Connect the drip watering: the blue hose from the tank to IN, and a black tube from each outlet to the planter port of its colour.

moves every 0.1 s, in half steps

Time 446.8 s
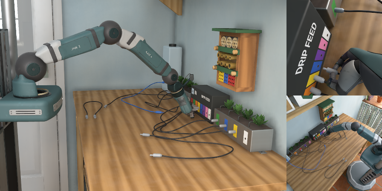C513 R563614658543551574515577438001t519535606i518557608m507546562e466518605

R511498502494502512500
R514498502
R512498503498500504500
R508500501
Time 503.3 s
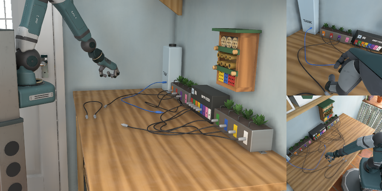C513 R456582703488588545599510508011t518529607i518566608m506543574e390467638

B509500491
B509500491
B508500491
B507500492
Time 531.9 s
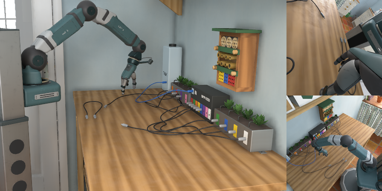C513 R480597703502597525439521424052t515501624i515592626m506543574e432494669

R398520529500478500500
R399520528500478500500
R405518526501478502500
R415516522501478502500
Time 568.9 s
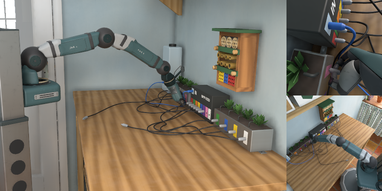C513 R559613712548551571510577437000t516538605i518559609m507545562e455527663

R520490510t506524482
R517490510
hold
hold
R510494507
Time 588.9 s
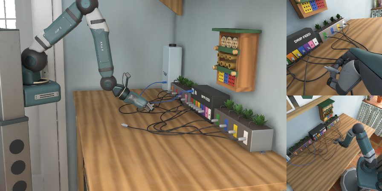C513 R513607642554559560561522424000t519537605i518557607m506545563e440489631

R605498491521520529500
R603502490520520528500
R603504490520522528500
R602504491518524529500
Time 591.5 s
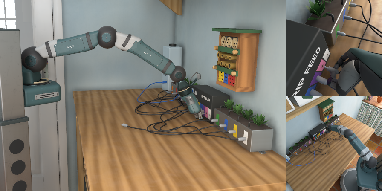C513 R570615643539569561520558421000t519537605i518557607m506545563e461524632

hold
hold
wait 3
R502498499501500502500
R504498499500502503500
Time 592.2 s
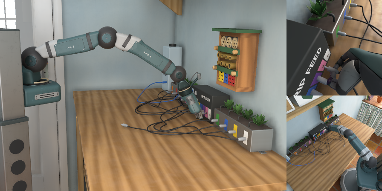C513 R570615643538569561519558421000t519537605i518557607m506545563e461524632

R507498500
R508500501
R507500503500500500500
R507498503
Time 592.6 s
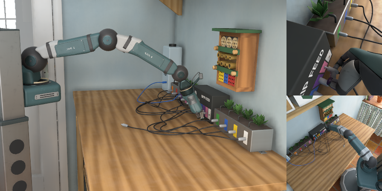C513 R571614643538570561518559421000t519537605i518557607m506545563e462527632

hold
hold
hold
R511496505
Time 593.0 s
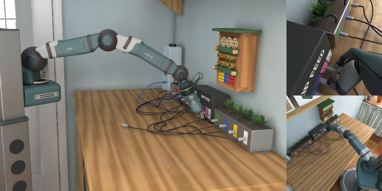C513 R572614643538570561518559421000t518537605i518557607m506545563e462527632

R516492508
R521492512
R524490512
R525490511
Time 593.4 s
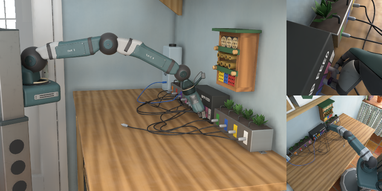C513 R574614644538570561517559422000t517538605i518558607m506545563e463531633

R524492510
R520490508
R519490509
hold
hold
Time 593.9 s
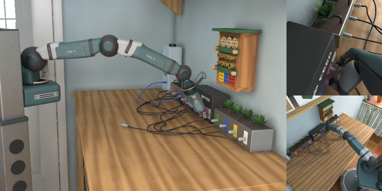C513 R575614645538569561517560422000t515538604i518559607m506545563e463533633

R511494505499498498500
R504496502
R500498500
R496498498
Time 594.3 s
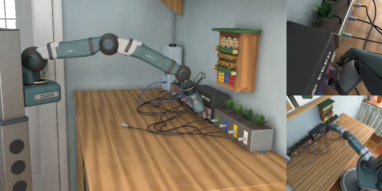C513 R575614644538569561518559422000t516538604i518559607m506545563e463531633

hold
R497498500
hold
R498498501
Rt503518489i505480488
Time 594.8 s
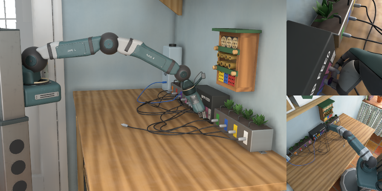C513 R574614644538569561518559421000t517538604i518559607m506545563e463531633

Rt501507497i502492497
Rt500499500i500501500
Rt500497500i500503500
Rt500495500i499504499
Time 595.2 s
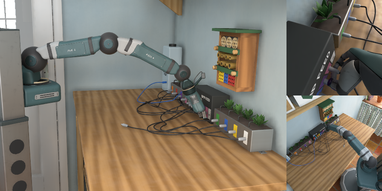C513 R574614644538569561518559421003t517536605i518562608m506545563e463530633

Rt499483502i498515499m500499505
Rt498480504i497522500m500498507
Rt498485503i497516501m500498508
Rt499491501i499507501m500500506
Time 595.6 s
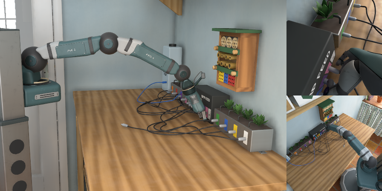C513 R574614644538570561518559421030t515517608i515581609m506543570e463530633

Ri500499500m500501504
Rt500498500i500498500m500501504
Ri500499500
R500500500m500500503
hold
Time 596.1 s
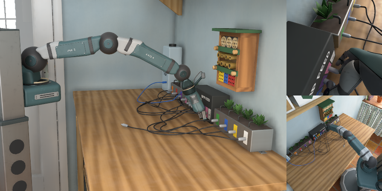C513 R574614644538570561518559421032t515515608i516579609m506543575e463530633

R500500500
hold
R499498498m500501501
R491486487500502500500
R479472478500504500500
R464462477
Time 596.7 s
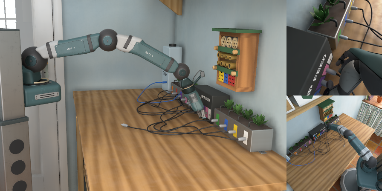C513 R572611642539569561517559421032t515515608i516579609m506544575e462525631

R450460482500502500500m500500499
R442460485500502500500
R441462486500502500500
R449466487
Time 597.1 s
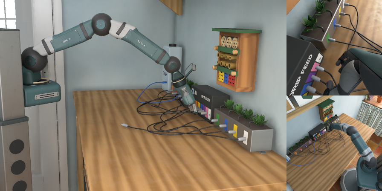C513 R561603638540569560516559421032t515515608i516579609m506544575e455508630

R460474492
R478486496
hold
hold
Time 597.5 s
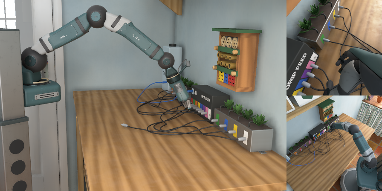C513 R555599637540569560516559421032t515515608i516579609m506544575e451502629

R500500500
R497500500500498500500t501504498i501494499
R481500494490484497500t502512498i502488499
R462500488481464494500
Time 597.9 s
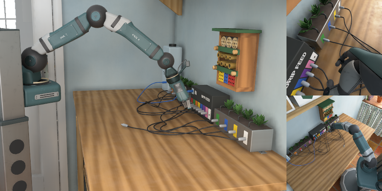C513 R554600637538571560520557420026t516518607i516574608m506544575e450501629

R442498480471448491500i501495500
R429500477465436488500t500504498i501495497m500500498
R423500474456430487500t499497500i500496500m500499500
R419500477453426487500t500502500i500497499
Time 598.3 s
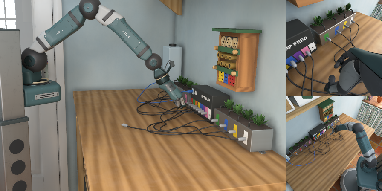C513 R540600632519583553558534426014t517526606i518566606m506544573e442491627

R419500477450426489500t501508497i502487495m500500498
R419500477449428490500t501502500i500499500m500501500
R420500478447430491500t500502499i500498500
R419500480444430491500t500498502i499506503m500500502
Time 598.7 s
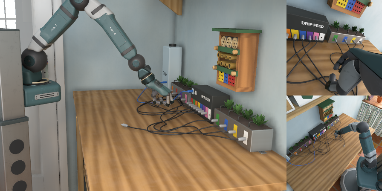C513 R522600626506596526591506458008t518529605i518561606m506544573e433483625

R419502480443430492500
R420504478443434492500t500500501
R423506479443438492500
R424512480444440494500
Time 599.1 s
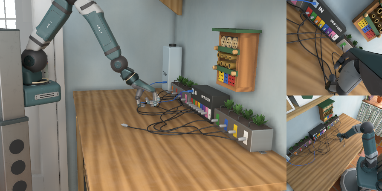C513 R506601620510599487599491506010t517529606i518564607m506543575e425477625

R427522481447448494500
R431532483452456495500
R442544485463468497500
R453548487473476500500
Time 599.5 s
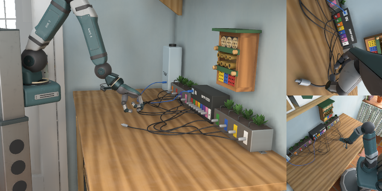C513 R492607615522589460592495540010t517529606i518565607m506543575e425477625

R463546490480484500500
R471538491484488499500
R483522493
R493508497
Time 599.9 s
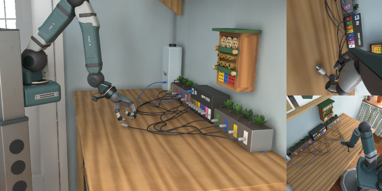C513 R486614613527584452588500548010t517529606i518565607m506543575e431482623

R499500498500500500500
R500500500
R500502500
R492518503
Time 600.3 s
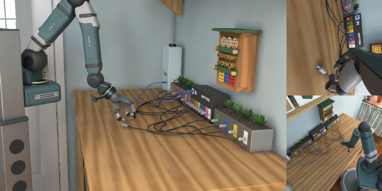C513 R486615613527584452588500548010t517529606i518565607m506543575e432482623

R485532506500498500500
R487538507
R492534503
R497520500
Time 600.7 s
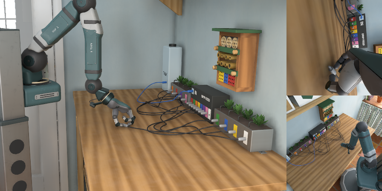C513 R483622614527584452587500549010t517530606i518564607m506543575e438487623

R500508500
hold
Ri500500501
Rt501505500i500496501
hold
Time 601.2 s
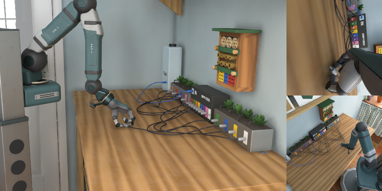C513 R484622614527584453587500549009t517530606i518564607m506543575e439488623

Ri500496501
Ri500495500
hold
Rt500498500i500499500m500500499
